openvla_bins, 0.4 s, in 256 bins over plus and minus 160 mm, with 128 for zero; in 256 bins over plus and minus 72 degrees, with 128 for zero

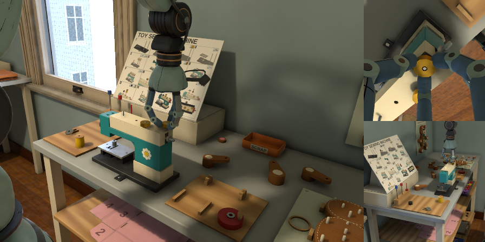R -39 3 723, -5 92 38, -45 32 -84, 19, tips 0 -18 145, 16 9 145, -15 9 145. Base. Camera 435, 5 -93 -37

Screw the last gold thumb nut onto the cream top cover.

128 127 128 128 127 128 20 128 116 134 145 137 139 111 136 139 128 128 128
